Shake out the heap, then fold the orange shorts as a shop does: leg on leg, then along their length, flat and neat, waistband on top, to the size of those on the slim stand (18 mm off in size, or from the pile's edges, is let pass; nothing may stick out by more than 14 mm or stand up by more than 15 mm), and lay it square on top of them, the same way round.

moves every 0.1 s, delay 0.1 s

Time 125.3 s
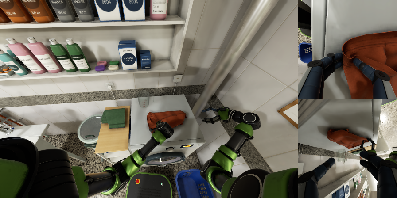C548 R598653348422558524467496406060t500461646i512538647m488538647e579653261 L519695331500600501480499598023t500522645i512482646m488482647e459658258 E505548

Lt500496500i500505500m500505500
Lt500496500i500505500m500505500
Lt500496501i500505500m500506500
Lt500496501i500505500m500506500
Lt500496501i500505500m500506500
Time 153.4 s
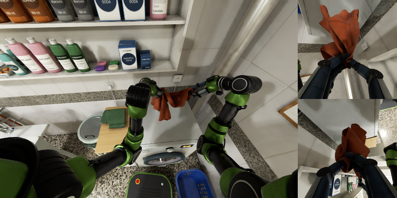C548 R562600356439575525478514404000t500496646i512504647m488507648e578637293 L513600352555568548459472587000t500508643i512498646m488498646e471647283 E505548

R490452504516495484500 L495522501
R491455503515495485500 L495521502
R493467502512496489500 L496515501
R496480500
R497491499503499497500
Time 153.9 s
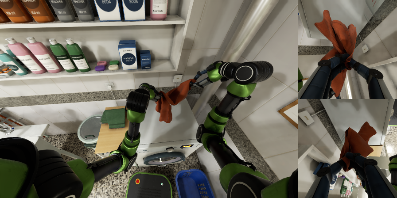C548 R560584358452580537488536407000t500496646i512504647m488507648e577629302 L512608353556568548459472587000t500508643i512497646m488498646e466651277 E505548

hold
hold
hold
hold
L504512499
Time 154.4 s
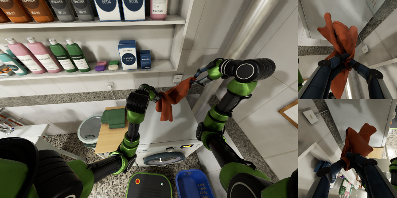C548 R559583358453580537489537408000t500496646i512504647m488507648e577629303 L511608353556568548459472587000t500508643i512497646m488498646e466651277 E505548

L509524500
L513535500
L514538500
L515539499
L515540500
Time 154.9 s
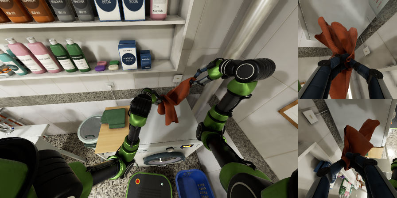C548 R559583358453580537489537408000t500496646i512504647m488507648e577629303 L515616354555568548459472587000t500508643i512497646m488498646e463654271 E505548

L515540500
L514539500
L510528500
L506516499
L502506499
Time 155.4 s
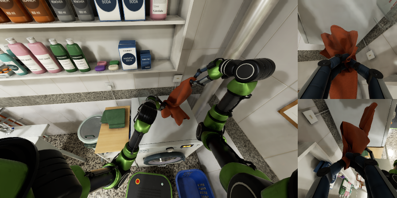C548 R559583358453580537489537408000t500496646i512504647m488507648e577629303 L521632354556568548459472587000t500508643i512497646m488498646e458657261 E505548

hold
hold
hold
hold
hold
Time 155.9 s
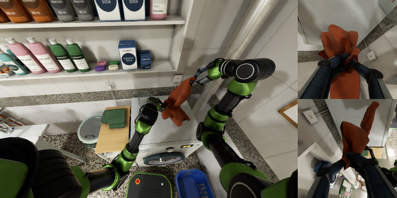C548 R559583358453580537489537408000t500496646i512504647m488507648e577629303 L521633354556568548459472587000t500508643i512497646m488498646e458657261 E505548

Lt500474484i500521487m500524486
Lt500487492i500508494m500510493
Lt500514501i500481501m500482500
Lt500532503i500465501m500467501
Lt500538503i500465501m500459500
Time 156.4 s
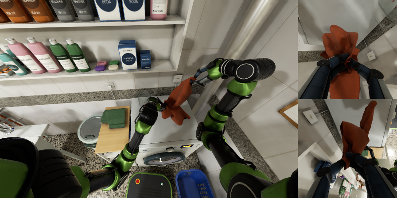C548 R559583358453580537489537408000t500496646i512504647m488507648e577629303 L521633354556568548459472587004t500512643i512490646m488491646e457657261 E505548

Lt500527501i500472500m500470500
Lt500511499i500486499m500485499
Lt500502500m500496500
Li500498500
hold
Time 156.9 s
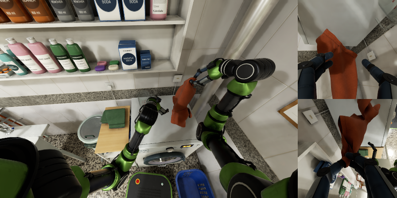C548 R559583358453580537489537408000t500496646i512504647m488507648e577629303 L521633354556568548459472587070t500544645i512457646m488457647e457657261 E505548

hold
hold
L498499498
L494495495
L489490491
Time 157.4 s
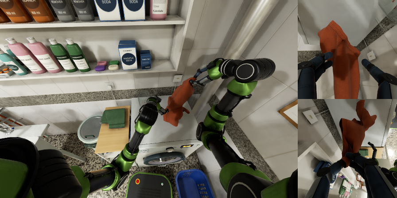C548 R559583358453580537489537408000t500496646i512504647m488507648e577629303 L521633354556568548459472587070t500544646i512457647m488457647e458657261 E505548

L484485488
L482483487
L481483487
L480486487500500499500
L475499487499501494500
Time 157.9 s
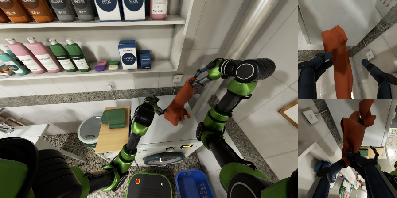C548 R559583358453580537489537408000t500496646i512504647m488507648e577629303 L516628350556568548459472587070t500544646i512457647m488457647e456658260 E505548

L468513487498502487500
L463525487497503481500
L460531487496503478500
L459532487496503477500
L460533487496503477500
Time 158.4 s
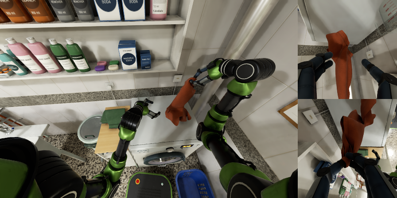C548 R559583358453580537489537408000t500496646i512504647m488507648e577629303 L505633346567559545457481588070t500544646i512457647m488457647e446660247 E505548

L461533487496503477500
L463532488497502477500
L472522491498501483500
R500499499 L483513494
hold
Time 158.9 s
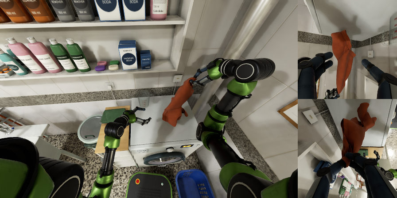C548 R559583359453580537489537408000t500496646i512504647m488507648e577629303 L491645342584538539458499591070t500544646i512457647m488457647e443657224 E505548

hold
hold
hold
hold
hold
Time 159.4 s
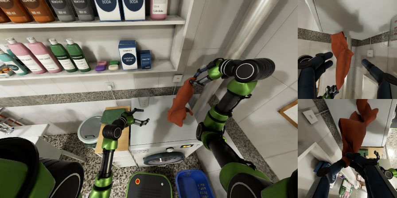C548 R559583359453580537489537408000t500496646i512504647m488507648e577629303 L490646341584536539458500591070t500544646i512457647m488457647e443657223 E505548

hold
L500499499
hold
hold
hold
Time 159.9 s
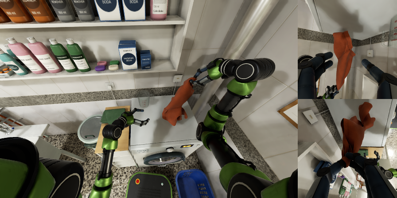C548 R559583359453580537489537408000t500496646i512504647m488507648e577629303 L490646341584536539458500591070t500544646i512457647m488457647e443657223 E505548

hold
hold
hold
hold
hold
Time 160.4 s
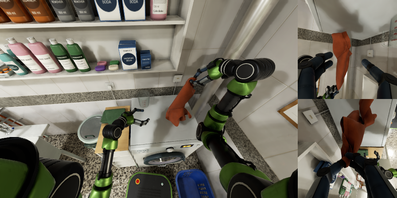C548 R559583359453580537489537408000t500496646i512504647m488507648e577629303 L490646341584536539458500591070t500544646i512457647m488457647e443657223 E505548

hold
hold
hold
hold
hold
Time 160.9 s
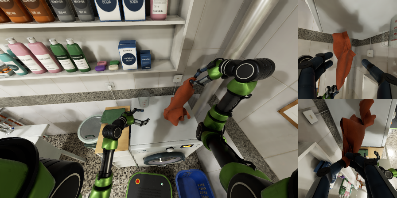C548 R559583359453580537489537408000t500496646i512504647m488507648e577629303 L490646341584536539458500591070t500544646i512457647m488457647e443657223 E505548

hold
hold
hold
hold
hold
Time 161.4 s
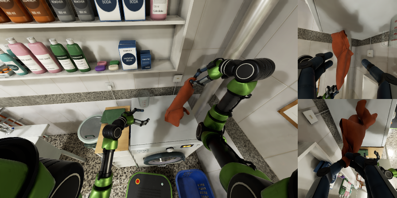C548 R559583359453580537489537408000t500496646i512504647m488507648e577629303 L490646341584536539458500591070t500544646i512457647m488457647e443657223 E505548

hold
hold
hold
hold
hold
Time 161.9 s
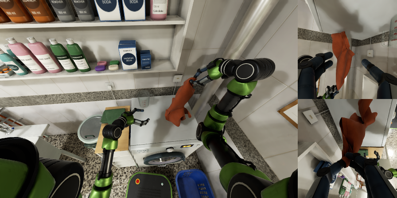C548 R559583359453580537489537408000t500496646i512504647m488507648e577629303 L490646341584536539458500591070t500544646i512457647m488457647e443657223 E505548

hold
hold
hold
hold
hold
